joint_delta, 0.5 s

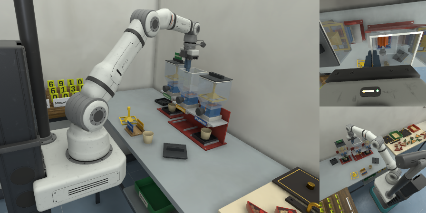R joints -21 39 59 0 82 21, 669 232 323, 0 0 -100, -1 -100 0, 3. Torso joints 454. Base. Camera -104 -694 585, 51 77 -38, 85 -52 7

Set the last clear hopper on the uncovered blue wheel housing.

R500501499500500500516 B500500500
